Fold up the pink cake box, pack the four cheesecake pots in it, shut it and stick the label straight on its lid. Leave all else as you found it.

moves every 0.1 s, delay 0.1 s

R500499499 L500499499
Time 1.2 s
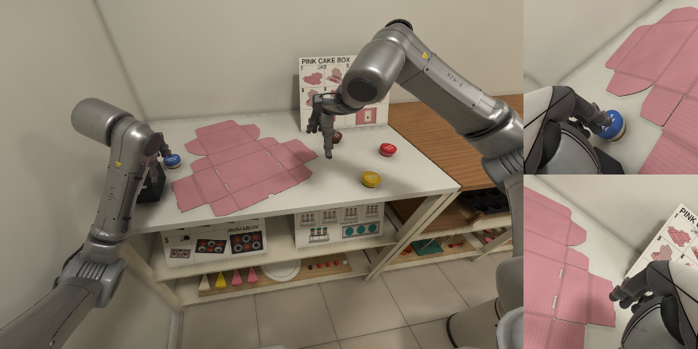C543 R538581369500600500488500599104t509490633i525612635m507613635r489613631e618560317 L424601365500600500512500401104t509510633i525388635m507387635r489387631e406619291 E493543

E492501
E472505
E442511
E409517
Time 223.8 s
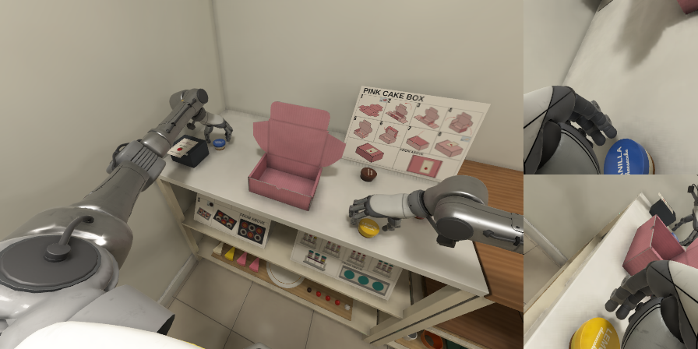C544 R580635336509598519409500541069t512509634i525593636m507593635r489594632e645557247 L449635448492598519407500465067t512491634i525409635m507407635r489406632e420585346 E525543

R500508498t500500501 L500507498i500499500
R500503498t500499500
Rt500499500 Li500499500
hold
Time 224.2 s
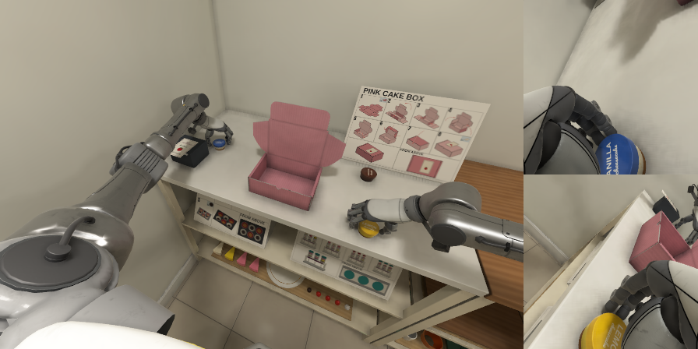C544 R580638335509598519409500541068t512509634i525593636m507593635r489594632e644561248 L449638449492598519407500465068t512491634i525408635m507408635r489406632e421587346 E525543

Rt500501500i500499500m500498500r500499500 Lt500499500i500502500m500502500r500501500
Rt501504500i500495500m500495500r500495500 Lt501496500i500506500m500505500r500504500
Rm500495500 Lm500505500r500504500
Rt501504500i500495500m500495500r500495500 Lt501496500i500505500m500505500r500505500
Rt501504500i500495500m500495500r500495500 Lt501496500i500505500m500505500r500505500
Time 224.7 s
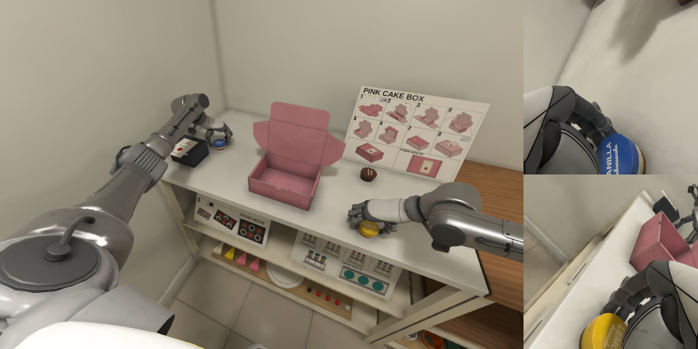C544 R580638335509598519409500541059t512513634i525588636m506587635r489588632e644561247 L449638449492598519407500465058t512487634i525414635m506413635r489411632e421587346 E525543

Rt501504500i500495500m500495500r500495500 Lt501496500i500505500m500505500r500505500
Rt501504500i500495500m500495500r500495500 Lt501496500i500505500m500505500r500505500
Rt500499500i500495500m500501500r500495500 Lt500501500i500499500m500505500r500506500
Rt500503500i500499500m500499500r500495500 Lt500498500i500501500m500501500r500506500
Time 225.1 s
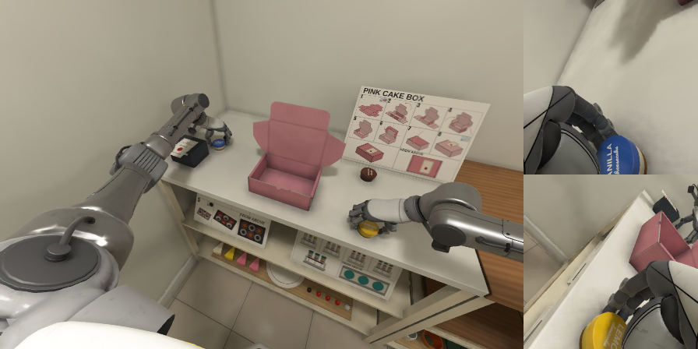C544 R580638335509598519409500541053t513514634i525583636m506584636r489583632e644561247 L449638449492598519407500464052t513486634i525417635m506418635r489417632e421587346 E525543

Rt501509499i500497499m500498499 Lt501491499i499504499
Rt501516498i500494499m500496499 Lt501485498i499507499m500502499
Rt501515498i499493499m500495499 Lt501484498i499508499m500504499
R500498499t501515498i499491499m500493499r500499500 Lt501485498i500510499m500506499r500501500
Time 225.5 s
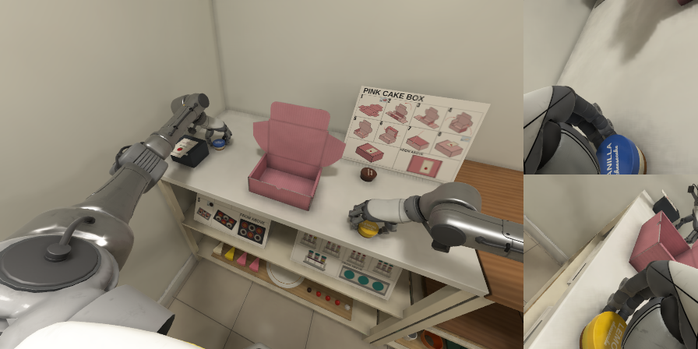C544 R580638335509598519409500541051t513516634i525583635m506584635r489579632e644561247 L449638448492598519407500464050t513484634i525417635m506418635r489422632e421587346 E525543

R500494499t501514498r500498500 L501494498t501486498r500502500
R500489499t501514499 L501488498t501485498i499510499
R500482498t501515499 L500480498t501485499
R500477498t501515498 L500476497t501485499
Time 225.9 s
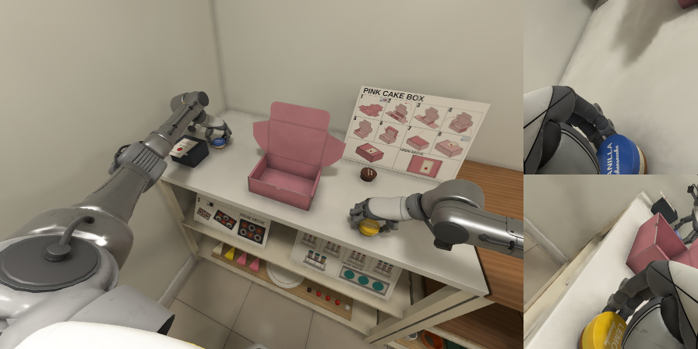C544 R580634335509598519409500541051t513516634i525582635m506584635r489577632e645558247 L449634448492598519407499464050t513484634i525418636m507418635r489424632e419586346 E525543

R500478499t501515498 L501478497t501485498
R500485499t501515498 L501484498t501485498
R500492499t501515498 L500491499t501485498
Rt501515498 Lt501485498
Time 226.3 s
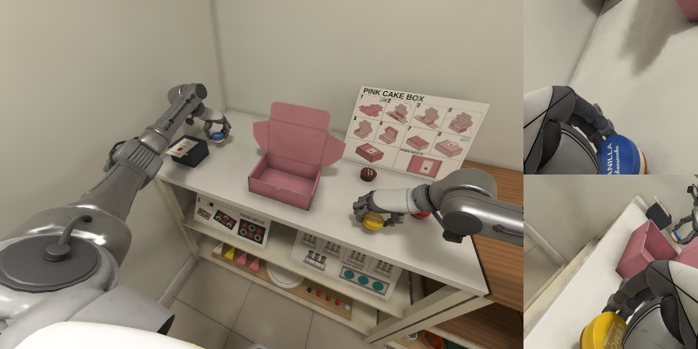C543 R580628336509598519409500541051t513516634i525582635m506584636r489577632e645554247 L449628448492598519407500464050t513484634i525418636m507418636r489424632e418584346 E525543

Rt501515498 Lt501485498
Rt501515498 L501498498t501485498
R499499500t501515498 L501497498t501485498
R497496507t501515498 L501494498t500485498
R494492517t501515498e492495520 L500491498t500485498
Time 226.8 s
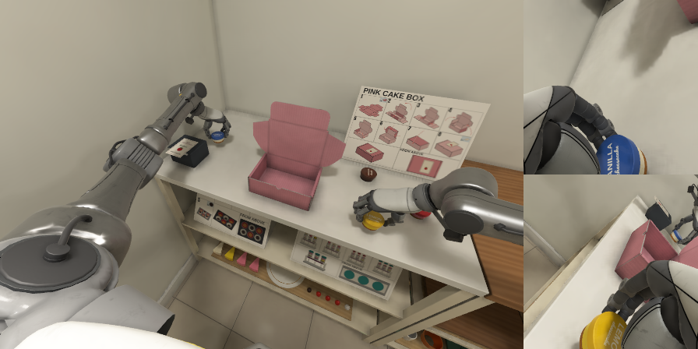C543 R579628336509598519409500541051t513516634i525582635m506584636r489577632e645554248 L449627448492598519407500464050t513484634i525418636m507418636r489424632e418583346 E525543

R489486531t501515498 L500485498t500485498
R484481541t501515498 L500480498t500485498
R482479546t501515498 L500477499t500485498
R480481546t501515498 L500478497t500485498
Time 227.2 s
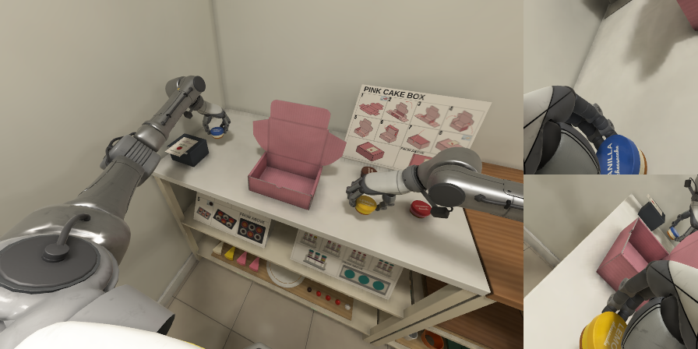C544 R574620351509598519409500541051t513516634i525582635m506584636r489577632e637551262 L449620448492598519407500465050t513484634i525418636m507418636r489424632e417580347 E525543

R474483542t501515498 L503481493500501500500t500485498
R466486536t501515498e468498541 L505486488500503500500t500485498
R459491530501500500500t501515498e466499539 L507492483500505500500t500485498
R454494527t501515498e464502537 L508496480500506500500t500485498
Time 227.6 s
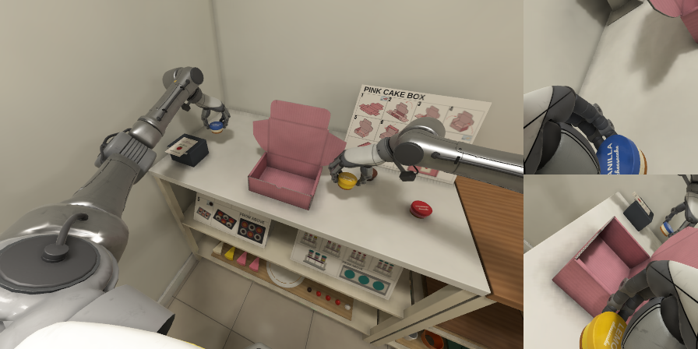C544 R562615368508598518409500541051t513516634i525582635m506584636r489577632e625550279 L450614445493598520406500467050t513484634i525418636m507418636r489424632e413581345 E525543

R452498526t501515498e461505536 L509498479500507500500t500485498
R453501526t501515498e460506532 L510498479500507499500t500485498
R458508524t501515498e460511529 L510498479499507499500t500485498
R465517521t501515498e463516523 L510498478499507500500t500485498
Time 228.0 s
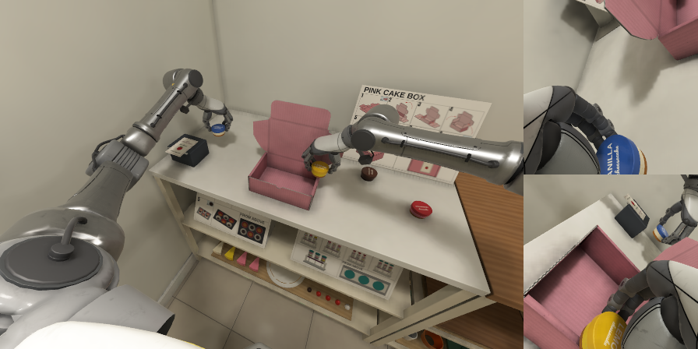C544 R542616380508598518409500540051t513516634i525582635m506584636r489577632e609553292 L454614437495598521403500476050t513484634i525418636m507418636r489424632e409585341 E525543

R477532514t501515498e470524517 L511499478499507500500t500485498
R488540508t500511498i499493499m500495499e479528509 L510497479500507500500t500485498
R496540503t500504500i500498500m500498500e486528504 L510498479500507500500t500485498
R500532500t500499500i500501500m500501500e491522501 L510497479499507500500t500485498
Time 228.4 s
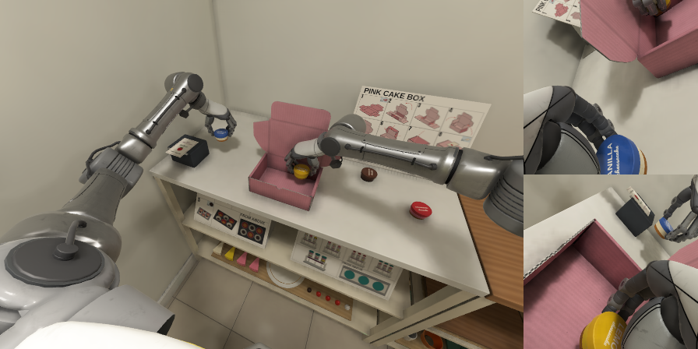C544 R533629386508598518409500540051t513516634i525582635m506584636r489577632e600562297 L458614429497598521401499487050t513484634i525418636m507418636r489424632e406588338 E525543

R501520499r500501500 L509497479499507500500t500485498
R501510498i500501500m500501500r500502500 L509497479500507499500t500485498
R500503498t500499500i500501500m500501500r500502500 L509498479500507499500t500485498
R500499498t500497500i500503500m500503500r500504500 L510498479499507500500t500485498
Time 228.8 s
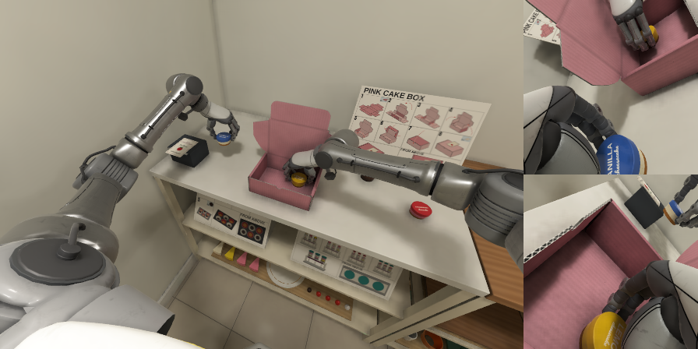C544 R533637387508598519409500540055t513514634i525584636m507585636r489578632e599565297 L462613420499598521400500497050t513484634i525418636m507418636r489424632e403590336 E525543

R500491498t499495500i500506500m500505500r500507500 L510498479499507500500t500485498
R501482497t500500499i500502500m500501500 L511498479500507500500t500485498
R501468495t500499500i500504500m500503500r500509500 L515498479500509500500t500485498
R503458492i500502500 L522499479499511500500t500485498
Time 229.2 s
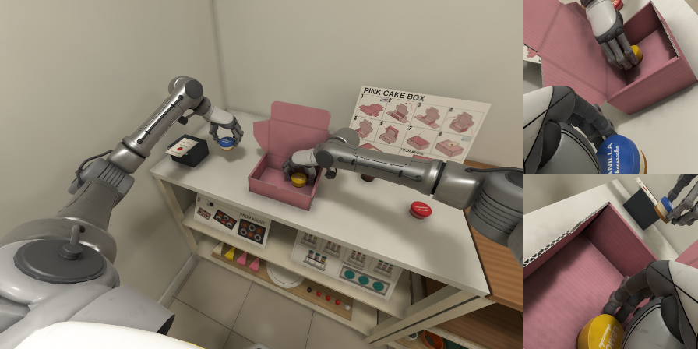C544 R533632386508598519409500540061t512512634i525588636m507589636r489585632e601561296 L467613412501598522400500507050t513484634i525418636m507418636r489424632e401591334 E525543

R512459487t499496500i500506500m500505500r500508500 L533500480499515500500t500485498
R523467481t500499500i500501500m500501500r500502500e525478486 L542501481500517500500t500485498
R535480475t500497500i500503500m500503500r500504500e532485480 L548502482500517500500t500485498
R544489471t499495500i500505500m500505500r500505500e537491473 L550502482499515500500t500485498
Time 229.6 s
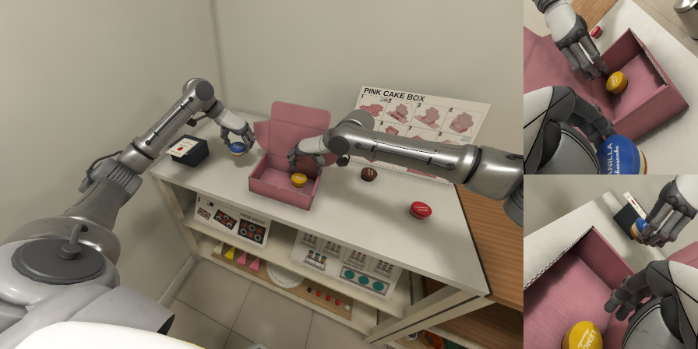C544 R538619382508598519409500541068t512509634i525593636m507592636r489593632e608554293 L479614405505598521403500526050t513484634i525418636m507418636r489424632e407592337 E525543

R548497470e536497471 L551502482499509500500t500485498
R549497472 L551501482500504499500t500485498
R550500473 L546510484t500485498
R552499476 L539518488t499485498
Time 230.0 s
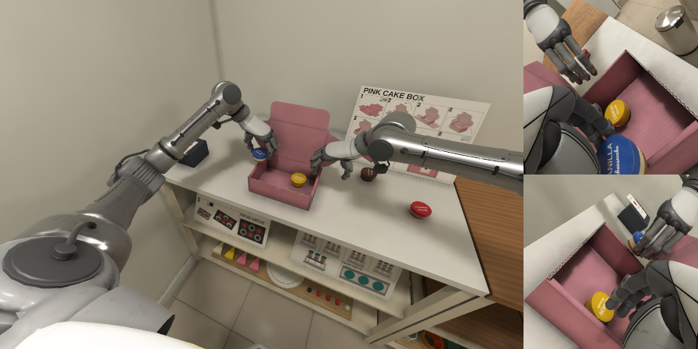C544 R559615369508598520409500541077t511505634i525597636m507597636r489598632e627551276 L503616397508598519408500540050t513484634i525418636m507418636r489424632e422596342 E525543

R554502479e524500470 L527532492t499485498
R554503482e519501473 L515541496t500489499i500507499m500504499
R554504486e517503475 L506538499501500500500t500496500i500502500m500501500
R555505489e513505479 L501530500t500501500i500499500m500499500
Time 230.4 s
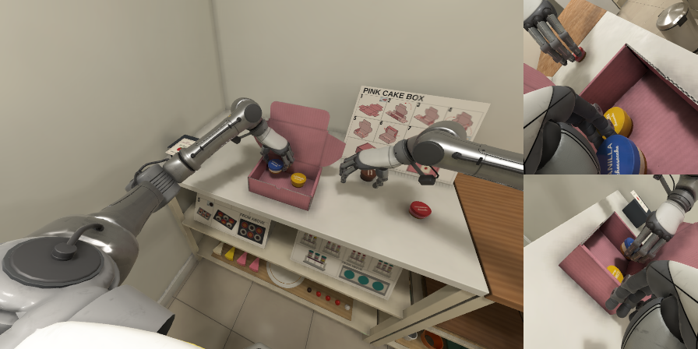C543 R581616361508598520409499540077t511504634i525597636m507597636r489598632e637551263 L513630395508598518409500540050t513484634i525418636m507418636r489424632e427603340 E525543

R556505489 L499518500r500499500
R555505489 L499509499i500499500m500499500r500498500
R554506490 Lt500501500m500499500r500498500
R554505490e505507489 L499499499t500503500i500497500m500497500r500496500
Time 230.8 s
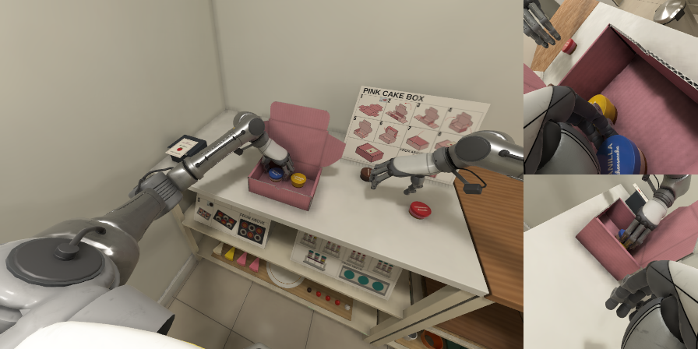C543 R605619357508598519409499540077t511504634i525597636m507597636r489598632e642554254 L513637396508598519409500540054t513486634i525416636m507417636r489422632e427605338 E525543

R553505490e503505494 L499491499t499505500i500494500m500494500r500493500
R548504491e502505495 L499481498t500500499i500498500m500498500
R534503493 L497466497t500501500i499497500m500496500r500491500
R519501496 L493458497
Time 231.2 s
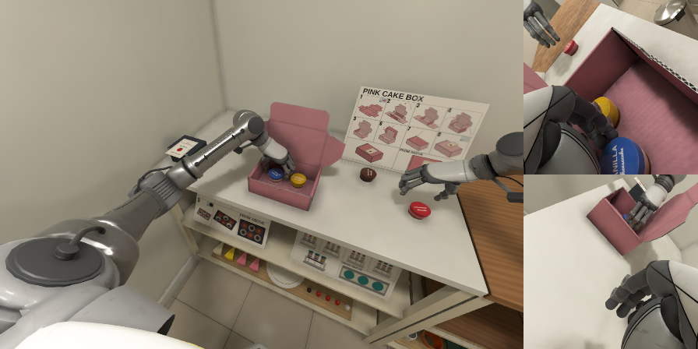C543 R626620354508598519409499540077t511504634i525597636m507597636r489598632e643555251 L513631395508598519409500540060t512488634i525412636m507412636r489415632e426602340 E525543

R508498498 L482458501t499505500i500494500m500494500r500492499
L470469503t500501500i500499500m500499500r500498499
L457480509t500503500i500497500m500497500r500496500
L449490512t499505500i500495500m500495500r500494500
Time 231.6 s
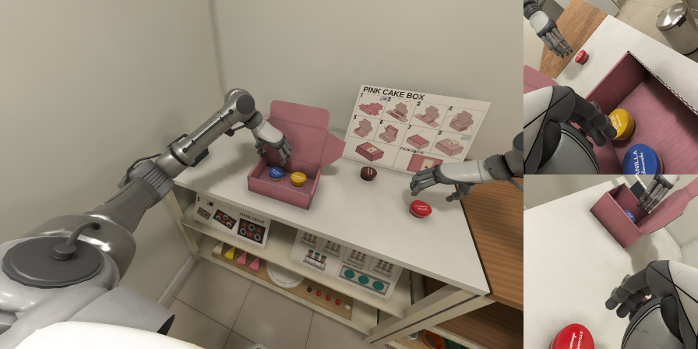C543 R630620353508598519409500540077t511504634i525597636m507597636r489598632e643555251 L504616396508598520409499540067t512491634i525408636m507408636r489408631e418595342 E525543

L446495514t499504500
L446495515
L447495515
L449495514
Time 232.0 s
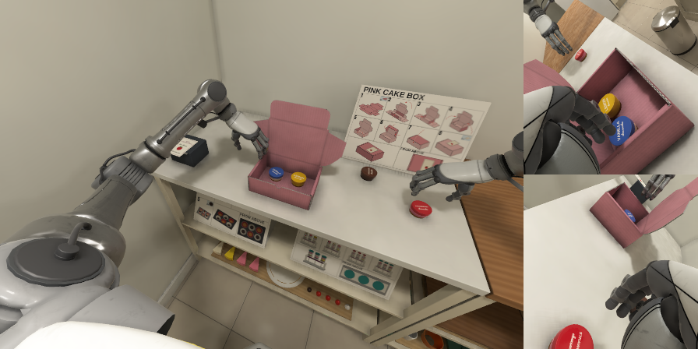C544 R630620353508598519409500540077t511504634i525597636m507597636r489598632e643555251 L481614402509598520409500540076t511495634i525403636m507403636r489402631e407591338 E525543

L460496511
L472498507
L486498503
hold
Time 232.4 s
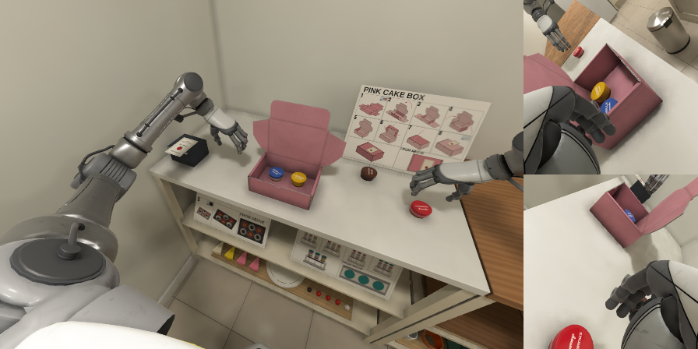C543 R630620353508598519409500541077t511504634i525597636m507597636r489598632e644555251 L466613407509598519409500540077t511495634i525403636m507403636r489402631e402588337 E525543

hold
hold
R499506498t500503500i500498500m500497500r500497500
R498514498i499499500m500499500r500495500
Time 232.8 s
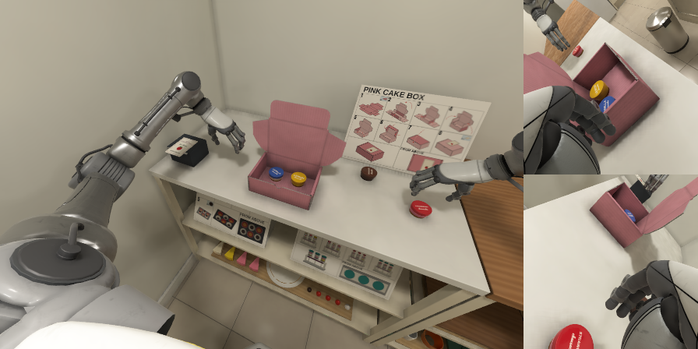C543 R630620353508598519409500541077t511504634i525597636m507597636r489598632e643555251 L466613407508598519409500540077t511495634i525403636m507403636r489402631e402588337 E525543

R498523497t500508500i499496500m500498499
R498528497t500502500i500498500m500498500r500499500
R498528497t500501500i501500500m500499500e496514505
R499523499t500506500i500497500m500497500
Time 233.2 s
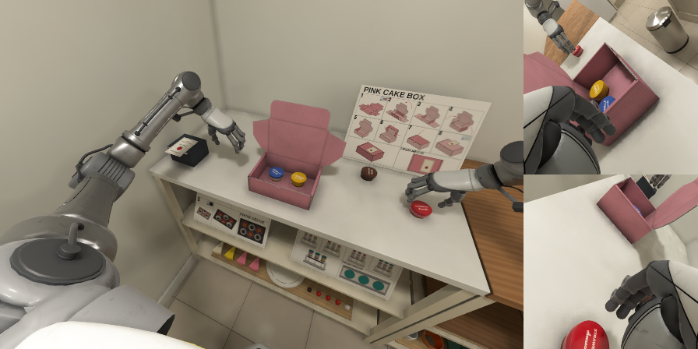C543 R629629353508598519409500540069t512510634i524594636m507595635r489593632e643560251 L466613407508598519409500540077t511495634i525403636m507403636r489402631e402588337 E525543

R499515498t500499500i500499500m500499500
R499508498t500501500m500499500
R500502499t500497500i500500499
hold
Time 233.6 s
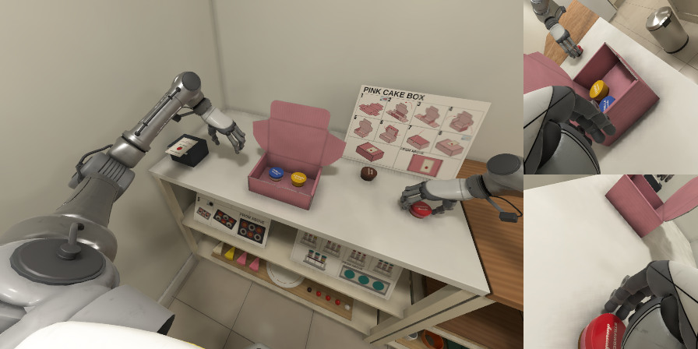C544 R629637352508598519409500541066t512511634i525593636m507593635r489594632e642563252 L466613407508598519409500540077t511495634i525403636m507403636r489402631e402588337 E525543

hold
Rt500501500i500497501m500498500r500499500
Rt501504500i500494501m500495500r500496500
Rm500495500
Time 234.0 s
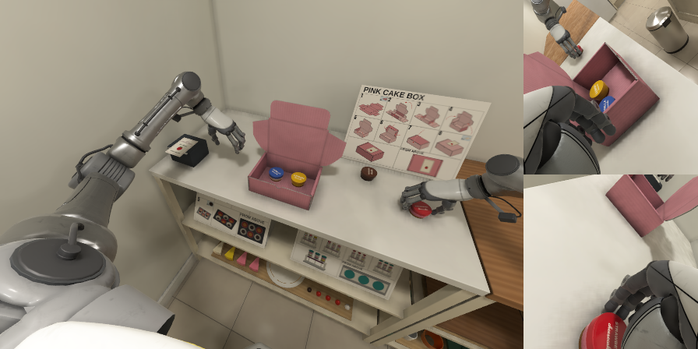C544 R629637352508598519409500541065t512510634i525591635m507592635r489593632e642563252 L466613407508598519409500540077t511495634i525403636m507403636r489402631e402588337 E525543

Rt501504500i500495500m500495500r500495500
Rt501504500i500495500m500495500r500495500
Rt501504500i500495500m500495500r500495500
Rt500499500i500494500m500495500r500495500
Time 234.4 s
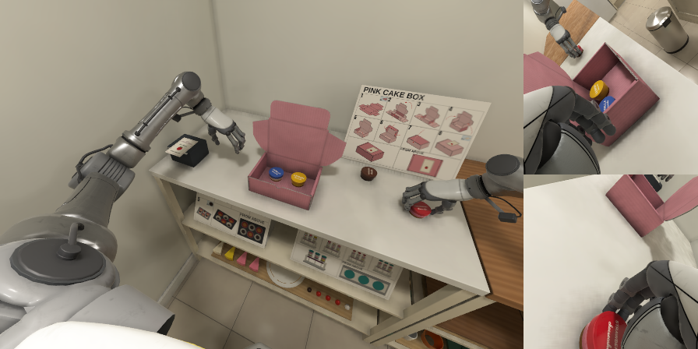C544 R629637352508598519409500541054t513515634i525584636m506585636r489586632e642563252 L466613407508598519409500540077t511495634i525403636m507403636r489402631e402588337 E525543

Rt500503500i500498500m500499500r500493500
Rt501510499i500497499m500499499
Rt501517498i499495499m500499499
Rt501515498i499493499m500497499
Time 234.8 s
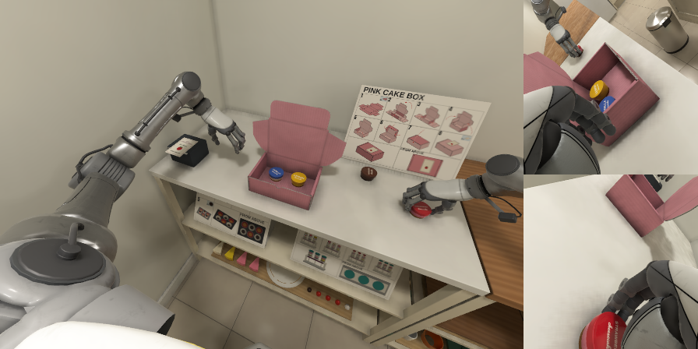C544 R629637352508598519409500541052t513516634i525583636m506585635r489579632e642563252 L466613407508598519409500540077t511495634i525403636m507403636r489402631e402588337 E525543

R499494499t501515498i499490499m500494499r500498500
R499489499t501514498m500493499
R500481499t501514498
R500476498t501514498
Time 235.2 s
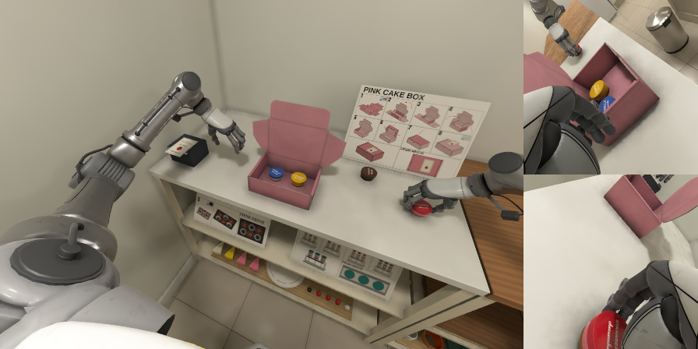C544 R629634352508598519409500541051t513517634i525583636m506584635r489577632e642562251 L466613407508598519409500540077t511495634i525403636m507403636r489402631e402588337 E525543

R500478498t501514498
R500485498t501514498
R499492499t501515498
Rt501515498
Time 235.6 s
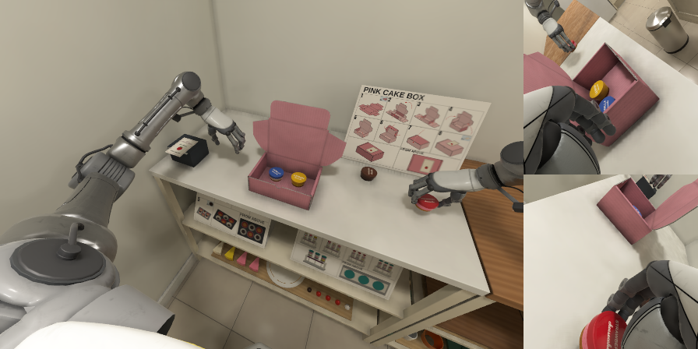C543 R629627352508598519409500541051t513517634i525582636m506584635r489577632e643558250 L466613407508598519409500540077t511495634i525403636m507403636r489402631e402588337 E525543

Rt501515498
Rt501515498
R498498499t501515498
R490497501t500515498e497497507
R480495503t500515498
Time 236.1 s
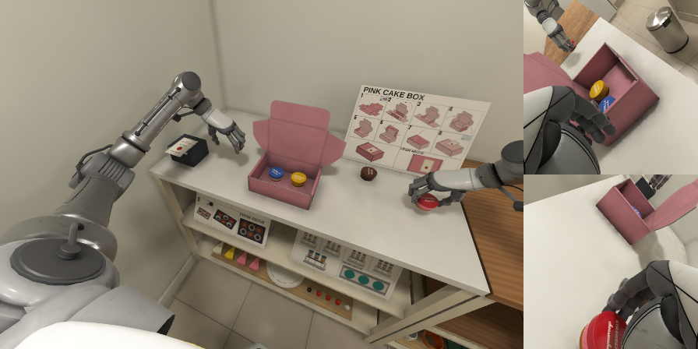C544 R628627352508598519409500541051t513517634i525582636m506584635r489577632e643558251 L466613407508598519409500540077t511495634i525403636m507403636r489402631e402587337 E525543

R465491506t500515498
R453489507t500515498
R447487508t500515498e493492517
R447487509t500515498e492490517
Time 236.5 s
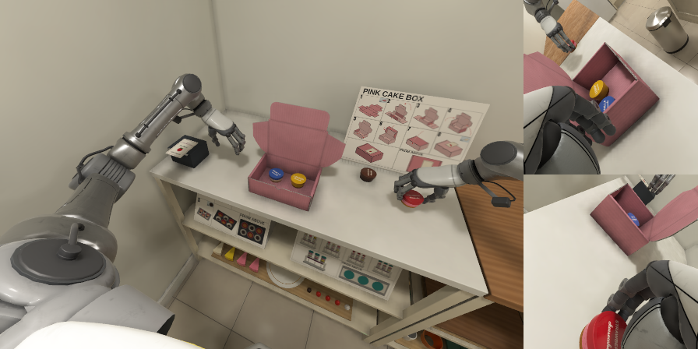C543 R615625355508598519409500541051t513517634i525582636m506584635r489577632e642557253 L466614407508598519409500540077t511495634i525403636m507403636r489402631e402588337 E525543

R446487509t500515498e490491520
R446486509t500515498
R447487508t500515498
R446487507t500515498
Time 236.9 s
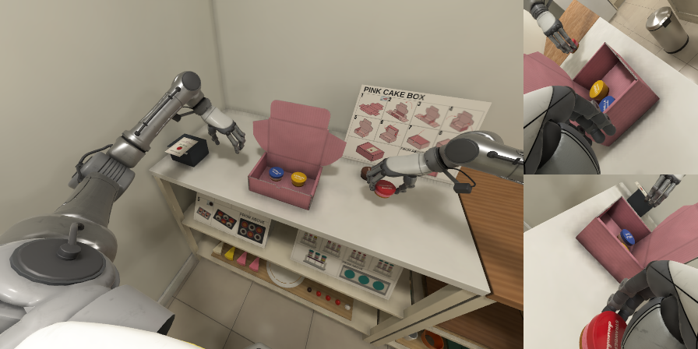C544 R589618360509598519409500541051t513517634i525582636m507584635r489577632e637550263 L466612407508598519409500540077t511495634i525403636m507403636r489402631e402587337 E525543

R445490505t500515498
R446493503t500515498e483497525
R445495501t500515498e481497525
R445495500t500515498e480499525
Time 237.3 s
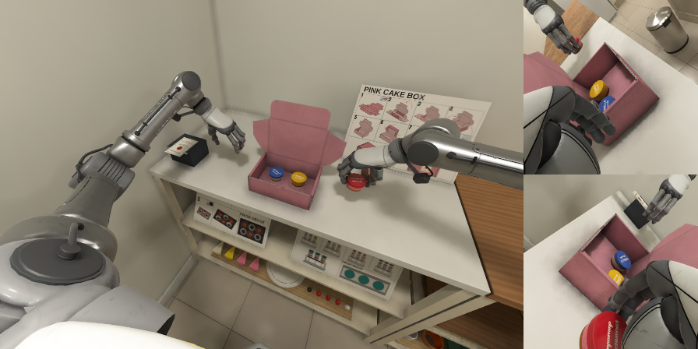C544 R566615363509598519409500541051t513517634i525582636m507584635r489577632e630549273 L466613407508598519409500540077t511495634i525403636m507403636r489402631e402588337 E525543

R445498502t500515498e477503527
R446498506t500515498e473504529
R448499512t500515498e467506531 Le503501501
R449499517t500515498e462507533
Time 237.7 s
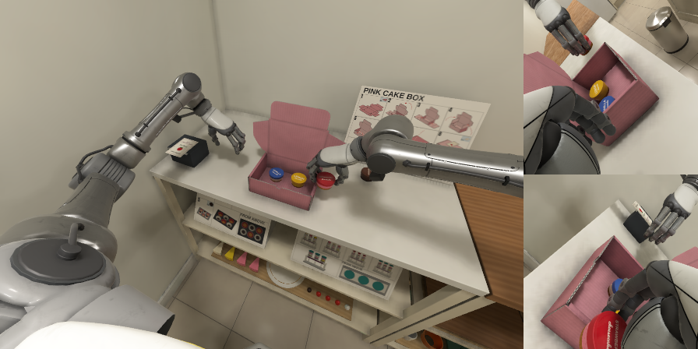C544 R543614365509598518409501541051t513517634i525582636m507584635r489577632e619550285 L466613407508598519409500540077t511495634i525403636m507403636r489402631e402588337 E525543

R448499519t500515498e459506531
R449501518t500515498e458507528
R452503518t500515498e456509526
R456509517t500515498e457512522 Le504501503
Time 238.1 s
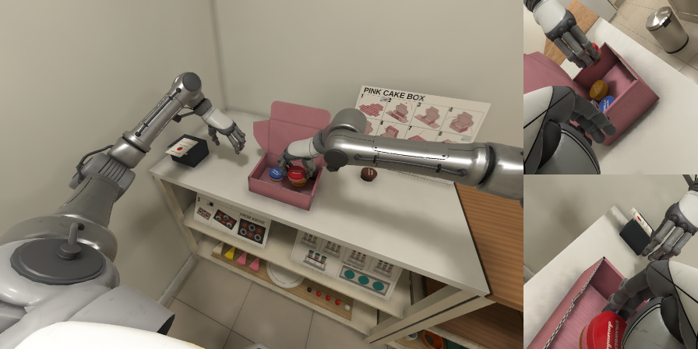C544 R521616373509598518409501541051t513517634i525582636m507584635r489577632e601553297 L466614407508598519409500540077t511495634i525403636m507403636r489402631e403588336 E525543

R468523514t500515498e465519516
R481535511t500515498e473526510
R492539507t500515498e482528504
R498537502t500511499i499493499m500496499e488525501
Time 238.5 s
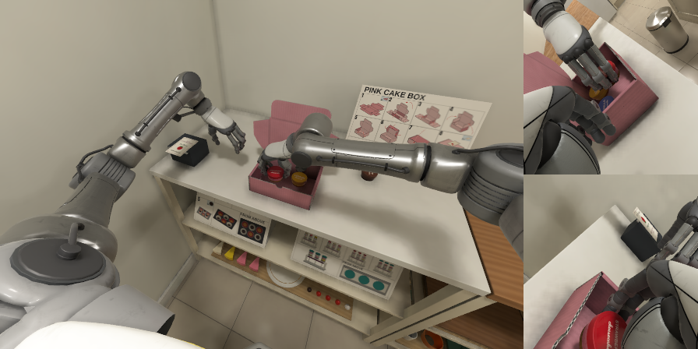C544 R509626380509598518409501541051t513517634i525582636m507584635r489577632e590560301 L466613407508598519408500540077t511495634i525403636m507403636r489402631e403588337 E525543

R502528499t500504500i500498500m500499500e493520500
R502516499t500499500i500501500m500501500
R501507499r500501500
Ri500501500m500501500r500502500
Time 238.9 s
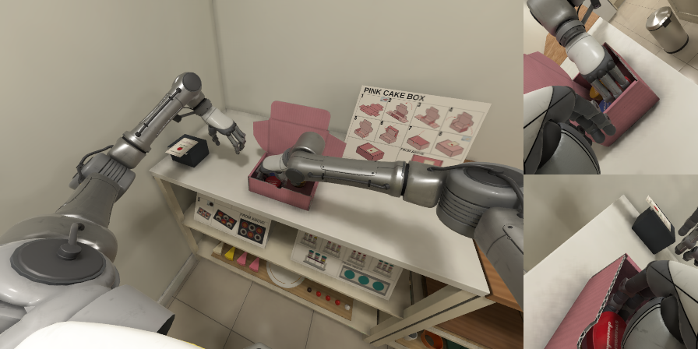C544 R508637380508598519409500541054t513515634i525584636m507585636r489577632e588566301 L466613407508598519409500540077t511495634i525403636m507403636r489402631e403588337 E525543

R501496498t500499500i500501500m500501500r500502500
R501490497i500502500m500502500r500502500
R501476497t499495500i500506500m500506500r500506500
R502464495t500499500i500503500m500502500r500504500
